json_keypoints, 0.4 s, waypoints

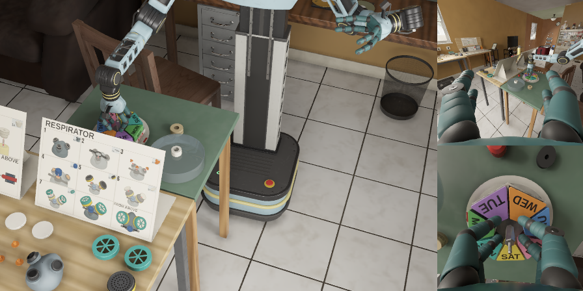R 515 -391 69, 0 -1 -100, 12 -99 1, 25, tips 19 -21 131, 19 20 131, -19 22 132, -19 -22 132. L 290 350 441, 58 -81 -7, -81 -58 -2, 112, tips 19 66 131, 19 -66 131, -19 -66 131, -19 66 131. Base. Camera 1819 370 1451, -67 -20 -71, -28 96 0
{"right": {"points": [515.3, -390.4, 189.5, 512.6, -369.1, 69.3, 517.9, -413.5, 69.7], "thumb": [18.5, -20.9, 131.3], "index": [18.6, 20.0, 130.9], "middle": [-18.6, 22.2, 132.1], "ring": [-18.6, -21.9, 131.9]}, "left": {"points": [220.3, 447.3, 449.5, 236.3, 311.8, 439.7, 343.5, 388.2, 442.5], "thumb": [18.6, 66.1, 131.0], "index": [18.6, -66.2, 131.0], "middle": [-18.6, -66.2, 131.0], "ring": [-18.6, 66.2, 131.0]}, "base": [0.0, 0.0, 0.000]}

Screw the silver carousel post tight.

{"right": {"points": [502.8, -375.9, 190.3, 481.3, -368.7, 70.2, 524.3, -383.6, 70.3], "thumb": [18.5, -21.6, 131.3], "index": [18.6, 21.0, 130.9], "middle": [-18.6, 21.6, 131.7], "ring": [-18.6, -21.2, 131.1]}, "left": {"points": [220.2, 447.2, 449.4, 236.2, 311.6, 439.6, 343.5, 388.0, 442.5]}, "base": [0.0, -0.1, 0.000]}
